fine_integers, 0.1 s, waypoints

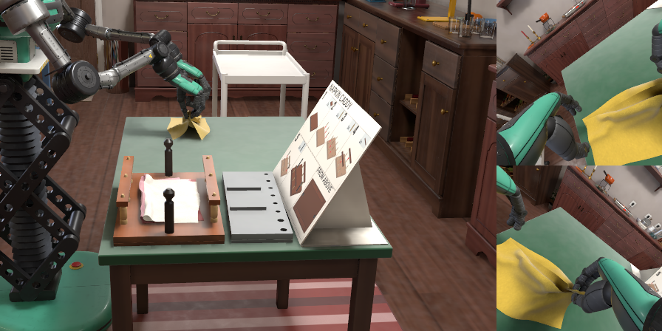R 465 44 835, 0 3 -100, 100 -1 0, 0, tips 13 35 125, 21 49 121, 4 50 121, -10 38 59, -21 37 55. L 478 237 833, 0 -8 -100, -100 1 0, 60, tips 8 -11 124, 21 -85 125, 4 -85 125, -10 -38 58, -21 -37 55. Base. Camera 371 -1967 1406, 13 93 -34, 99 -13 3
46479,4402,83531,-22150,-21968,-406,0,1329,3464,12502,2062,4853,12096,443,5010,12114,-979,3782,5881,-2120,3739,5472,47840,23725,83335,21643,-21952,904,5958,816,-1069,12352,2134,-8505,12541,408,-8548,12517,-1016,-3813,5824,-2130,-3733,5473,0,0,0

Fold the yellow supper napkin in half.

46596,4518,86570,-22143,-21972,-391,0,1381,4068,12408,2021,4524,11912,497,4791,12031,-991,3787,5888,-2057,3716,5506,47886,24339,85652,21047,-21587,1861,6001,808,-1059,12349,2130,-8426,12541,404,-8529,12514,-1029,-3765,5882,-2043,-3712,5502,0,51,0
